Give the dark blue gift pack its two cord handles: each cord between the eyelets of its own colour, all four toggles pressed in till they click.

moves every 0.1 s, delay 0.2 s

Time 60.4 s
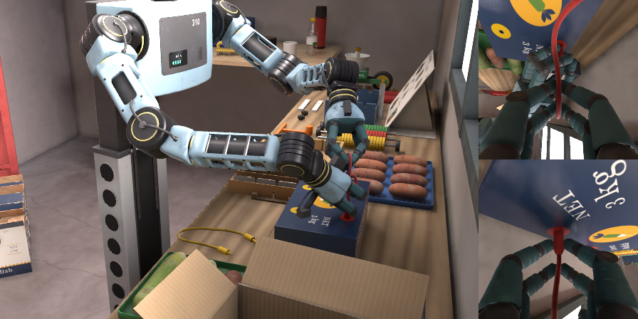C522 R560622499563566542445499584011t518487630i519514631m481509628r481491628e455585507 L558600505499571429600499498000t519504630i519495631m481495630r481505630e536577616

Rt500494501i500506500
hold
hold
R498499501m500500501r500500501
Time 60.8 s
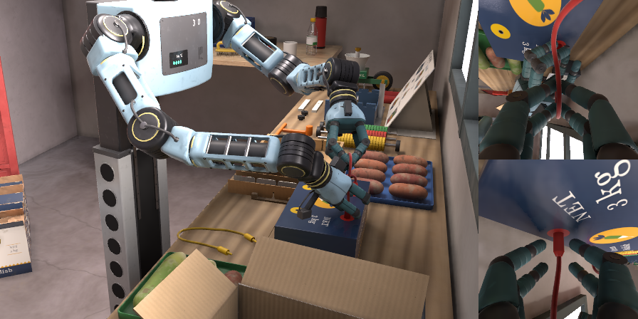C522 R561622499563566542445499584031t518476630i519523631m481524630r481476630e455585507 L558600505499571429600500498000t519504630i519495631m481495630r481505630e536578616

R493497497m500499500r500501500
R486494493
R479489488 L503501504500497500500
R474485485 L507503507501493500500
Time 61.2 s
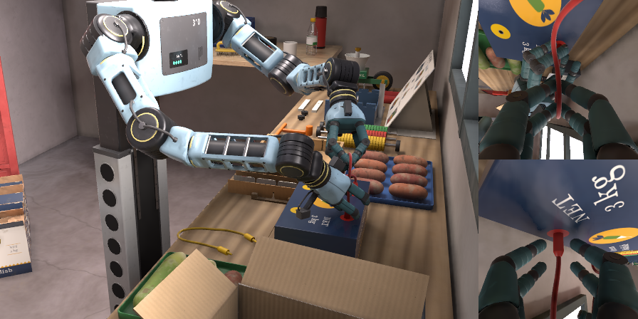C522 R560622499563566542445499584030t518477631i519523631m481525631r481475631e455585507 L558601505499571429600500498000t519504630i519495631m481495630r481505630e536578616

R471481482 L513506510502489501500
R470476482m500499500r500501500 L517508513502485501500
R471472482 L520509515502483501500
R472468483 L521510516502482501500t500475483m500537470r500463470
